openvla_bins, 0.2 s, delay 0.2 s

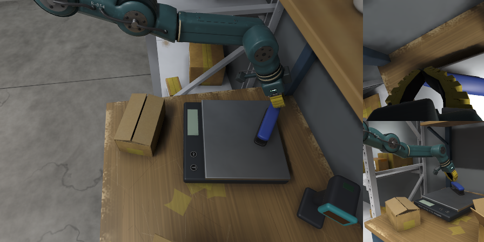R 304 -56 699, 50 52 69, -11 83 -55, 0. Base. Camera 1519, 1 -54 -84

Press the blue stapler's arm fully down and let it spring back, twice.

129 121 116 128 128 128 1 128 128 128
